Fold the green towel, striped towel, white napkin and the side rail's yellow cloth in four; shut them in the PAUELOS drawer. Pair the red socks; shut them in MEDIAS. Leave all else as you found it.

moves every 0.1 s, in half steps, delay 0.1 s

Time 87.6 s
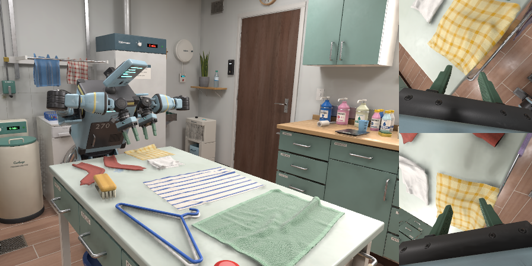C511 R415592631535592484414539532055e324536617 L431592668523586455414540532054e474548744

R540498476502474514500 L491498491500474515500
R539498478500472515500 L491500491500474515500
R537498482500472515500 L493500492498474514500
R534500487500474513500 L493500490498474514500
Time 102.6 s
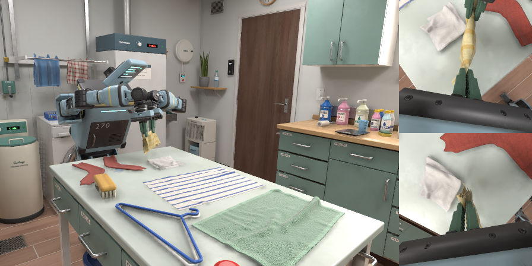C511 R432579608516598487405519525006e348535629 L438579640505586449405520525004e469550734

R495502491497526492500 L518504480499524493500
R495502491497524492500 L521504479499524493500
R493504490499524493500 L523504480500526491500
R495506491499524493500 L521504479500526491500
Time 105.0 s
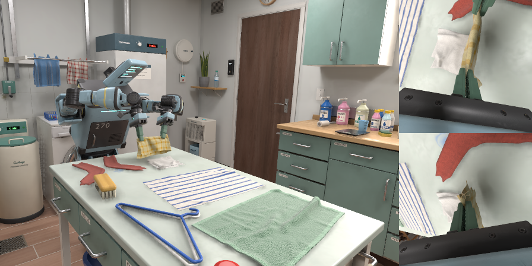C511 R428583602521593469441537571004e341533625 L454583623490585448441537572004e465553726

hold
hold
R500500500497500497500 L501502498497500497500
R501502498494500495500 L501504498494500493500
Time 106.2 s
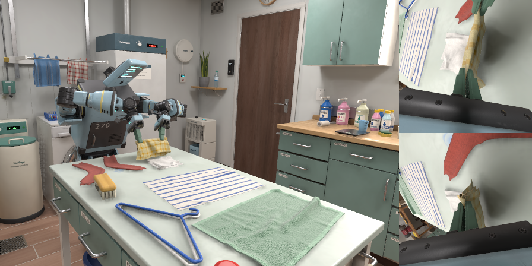C511 R427587605536579451449561561004e332532621 L452587625504572431450561562004e470559736

R485512517494500495500 L485512517494500495500
R483512518495500496500 L485512519495500496500
R483512518 L485510519497500497500
R484512521496500498500 L486512520496500498500
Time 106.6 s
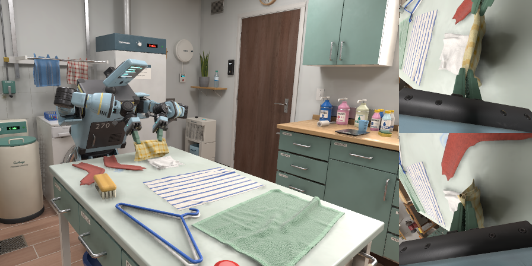C511 R424589608539576448451565559004e330533620 L449589629506570429452565559004e472560739

R485510519497502497500 L484512521496500498500
R483510518495502496500 L484512521497500497500
R483512518 L485510519497500497500e504502511
R485514519498500499500 L485514519e504502511
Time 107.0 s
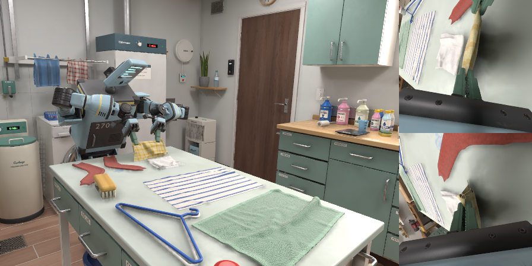C511 R420592613540574446453568557004e327533619 L445592634508568427454568557004e473563743

R485516517 L487516518498500499500
R485518519e496500498 L487518518
R484516517e496496500 L485516517
R485516517 L485516519
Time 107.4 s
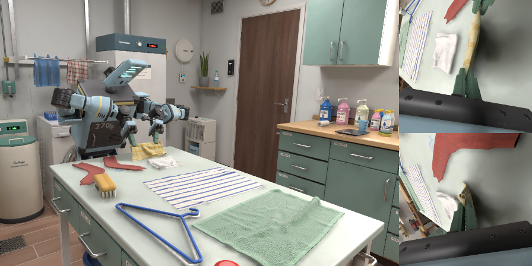C511 R416595617540574446453568557004e327533618 L442595638508567426454568557004e474565745

R485518517 L486518520
R485516517 L487516518
R483518518 L485518517
R484516517 L485518517
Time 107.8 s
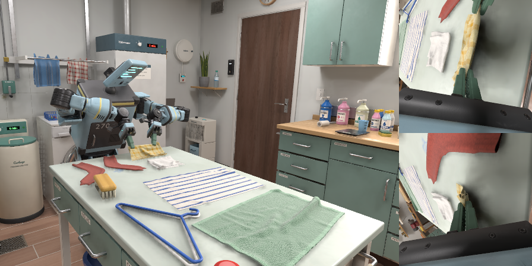C511 R413599621540574446453568557004e326534618 L439599642508567426454568557004e475567747

R484516517 L485516519
R485518517 L485518519
R485518517498500499500 L487518518
R485516517 L487516518
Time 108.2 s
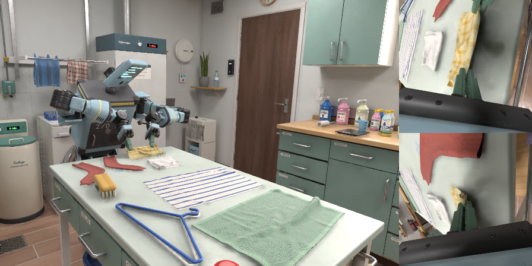C511 R410603625540573445453568557004e326536617 L435603646508567426454568557004e475570749

R487512514 L489512515
R491510511 L491510511
hold
hold
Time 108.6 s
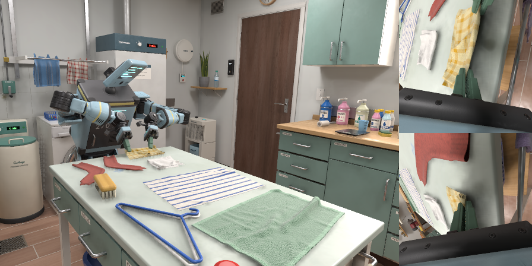C511 R408605627541573445453568557004e326537617 L433605648508567426454568557004e475571750

hold
R501498498500500500519 L503498499500500500518
R501496498 L503496497e499492497
R503494497 L502496496e501490498
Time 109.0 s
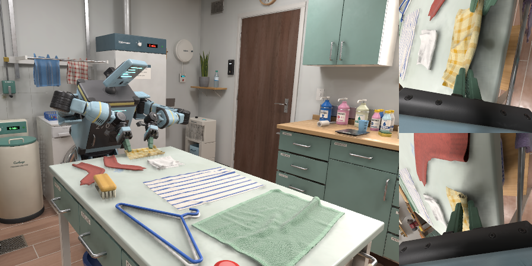C511 R408604627540573445453568557023e326537617 L434604648508567426454568557004e475571750

R503496497 L502496496
R500496500 L502496501
R498492504 L500494504
R496492505 L498494508
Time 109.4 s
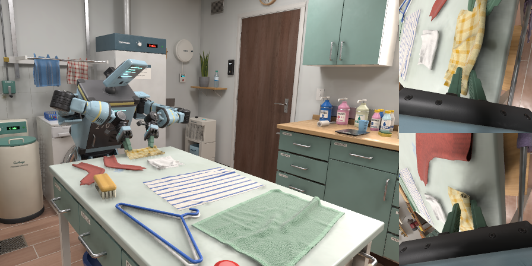C511 R408603627540573445453568557023e326536617 L434603648508567426454568557022e475570750

R495492506 L498492508
R494486508 L499486511
R492480512 L498482514
R491476514 L498476519
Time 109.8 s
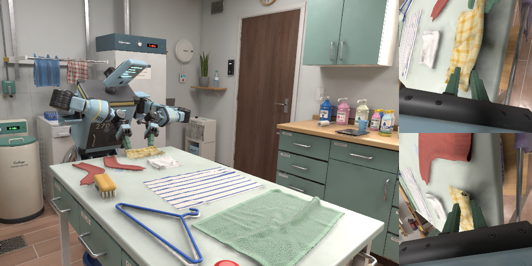C511 R407600629541573445454568557023e325535617 L434601650508567426454568557022e476568752

R489474515502500501518 L497474521500498500518
R484478517504498502500e488478503 L495478524504498500500
R479482517505498503500 L494482528508496502500
R471478520509498504500 L490474535510494502500
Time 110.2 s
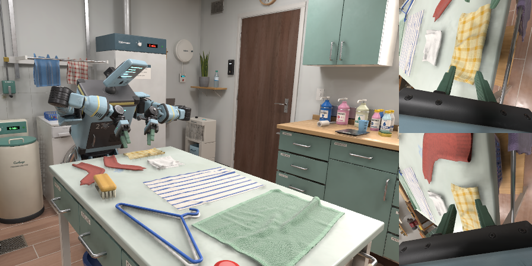C511 R403595632540575447452566558041e323530618 L433596656509569428453566558040e477565754

R466470522511496505515 L489468543513492501515
R463466523515496507500 L492464547518490499500
R465466519516496508500 L493466548524488500500
R466464515519496507500 L500464548527488499500
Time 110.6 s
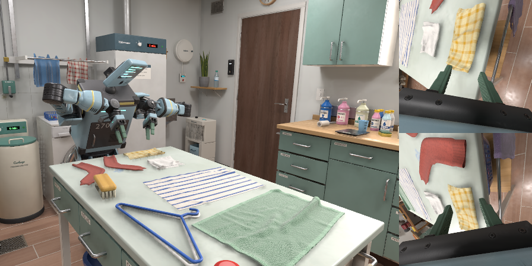C511 R397589636539581455448559562056e316528617 L431589664512576436449560562055e477560754

R463462514521496507500 L506462549528488497500e495444491
R464460512518496508500 L511460549526488496500
R466460511516498508500 L513458548525490498500
R472466507513498506500e465486504 L512466541521492498500
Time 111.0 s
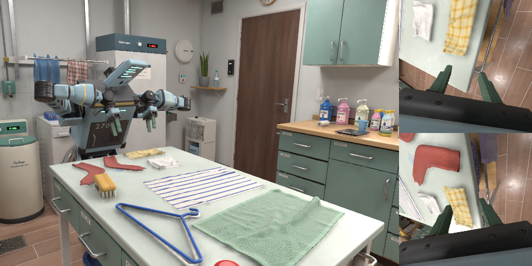C511 R388580639535588469443546568056e304525617 L432580676519588456444546568055e476547753

R480476504509498504500 L508476526514494498500
R490488502 L503488512
R497498501502500501500
L502500501
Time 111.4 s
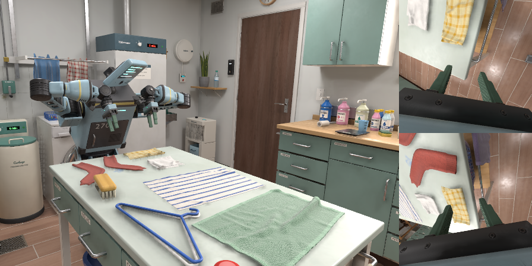C511 R385577640534590473442542569056e301523617 L433577680520590462442542570055e476544753

hold
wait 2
R501500498
hold
hold
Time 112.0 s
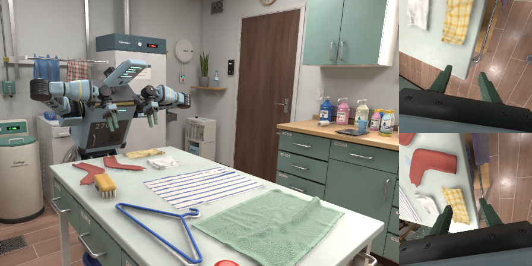C511 R385577640533590473442542569056e301523617 L434577680520590462442543570055e476544753

hold
L520500505497500501500
L541500510494498504500
L568500516489498504500
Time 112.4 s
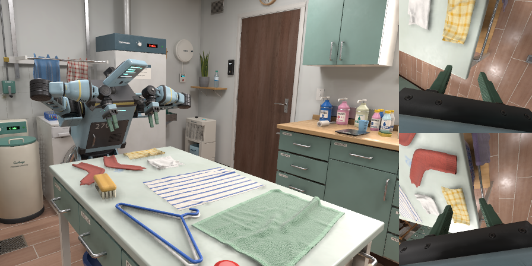C511 R385577640534590473442542570056e301523617 L436577680520590461442543569055e477544754

L584498519487500505500
R500500500 L592498520484500506500
L592498520484498506500
L591498522485498504500
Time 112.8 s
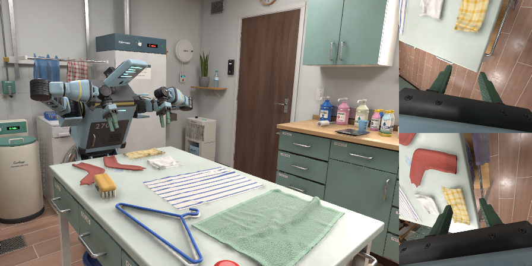C511 R385577640534590473442542569056e301523617 L457576685517585451439548563055e480552778

L589498521485498504500
L592498520484498506500e488508578
L592498520484498506500
L591498522485498504500
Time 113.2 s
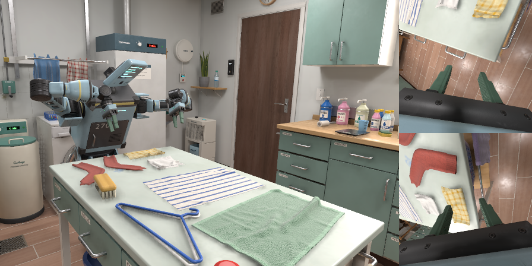C511 R385577640534590473442542570056e301523617 L474576689515580442437553557055e478554791

L589498521485498504500
L590498520485498504500
L590498520484498506500
L590498520484500506500
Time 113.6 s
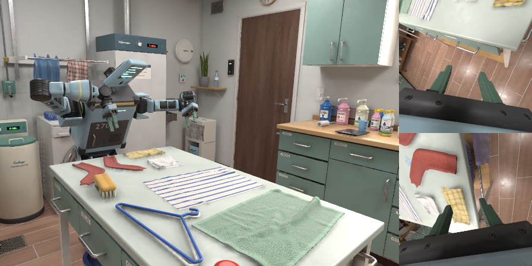C511 R385577640534590473442542570056e301524617 L496575694513573432434557549055e475557803

L591498522485500504500
L589496521485498504500
L589496521485498504500
L572498516488498503500
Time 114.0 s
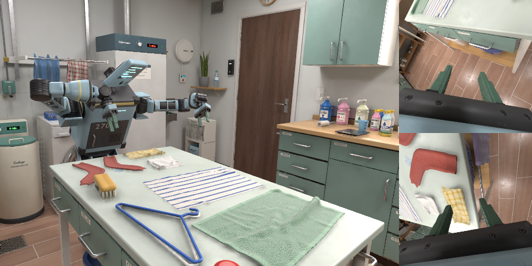C511 R385577640534590473442542569056e301524617 L516574699511565425431560541055e474558805

L550498510490498502500e502498496
L526500505
hold
hold
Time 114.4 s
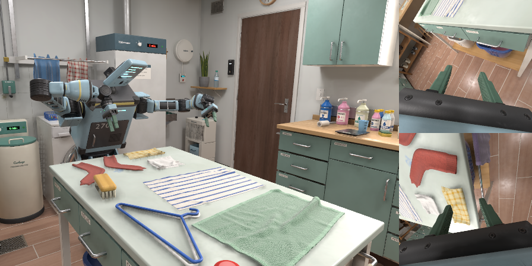C511 R385577640534590473442542569056e301523617 L523574701511562422431561538055e474558805

hold
L480498495504500500500
L457498489510500498500
L431496482515500496500
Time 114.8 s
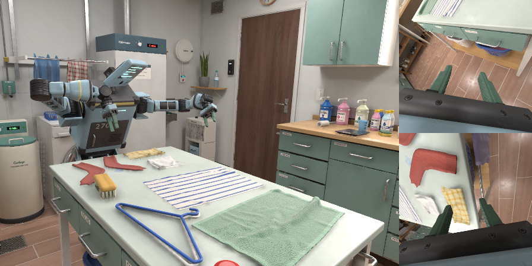C511 R386577640533590473442542569056e301523617 L519574700511564424431560540055e474558805

L413494478520500494500
L406494474520502494500
L404494474520502494500
L404496474522500495500e513484462
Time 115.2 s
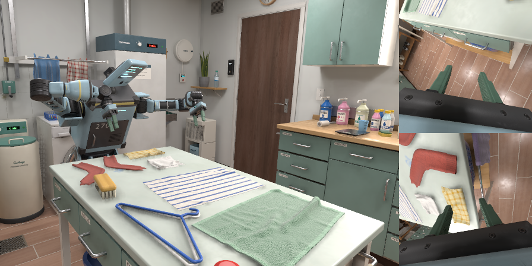C511 R385577640533590473442542570056e301523617 L499573694514574434434556549055e475556801

L405494476522500495500
L405494476522502495500
L405494476521502497500
L406494474521502497500
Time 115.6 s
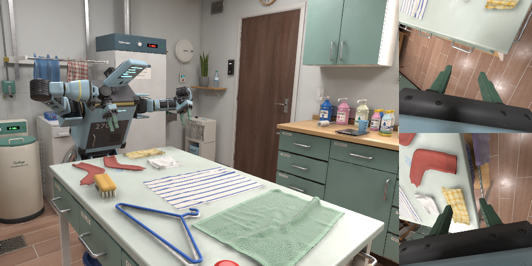C511 R385577640533590473442542570056e301523617 L478572689516583447436550559055e478552789

L406494474520500494500
Re498500499 L405494476520500494500e502466410
L405492476522502495500
L407492477522502495500
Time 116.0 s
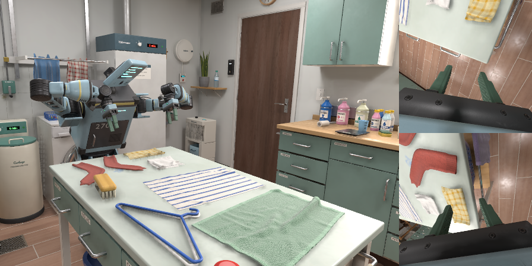C511 R385576640533590473442542570056e301523617 L460571684519589459438543565055e479548775

L407494477522502495500
L423494480517500497500
L445496486512500497500
L474498495
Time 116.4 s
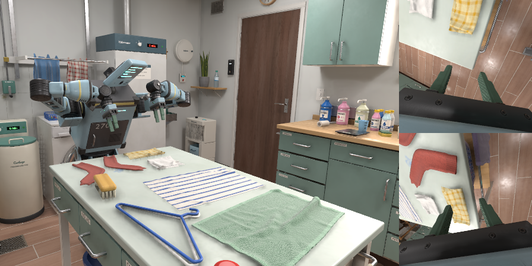C511 R385577640533590473442542570056e301523617 L442569679522594473440535572055e475540752

L492500498
hold
hold
hold
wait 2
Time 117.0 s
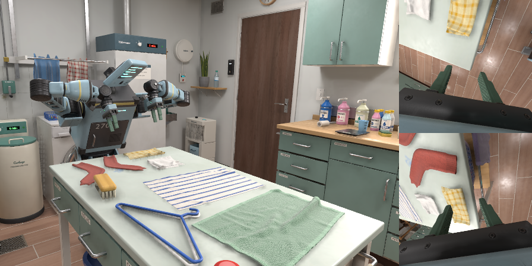C511 R385577640533590473442542569056e301523617 L441569679522594474440534572055e475540751

B500502499
B500506497
B500509494
B500511493
B499514491
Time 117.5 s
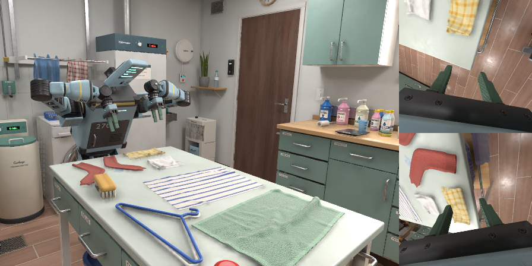C511 R386577641533590473443542570056e301523620 L442569680522594473441534573055e477540751

B499517490
B499519488
B499521487
B499524485
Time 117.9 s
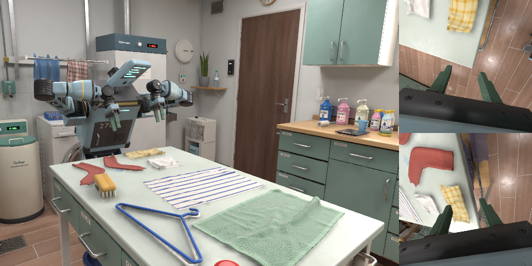C511 R388577645532590472445542572056e303523627 L445569681521594473443534575055e483540751

B500526484
B500528483
B499530482
B499532480
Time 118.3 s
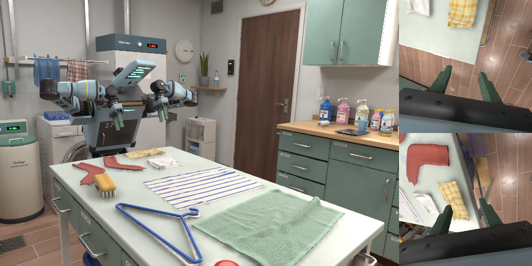C511 R391577649531590470448542574056e305523633 L450569683520594472447534577055e490540751

B499534479
B499535478
B499536478
B499537477
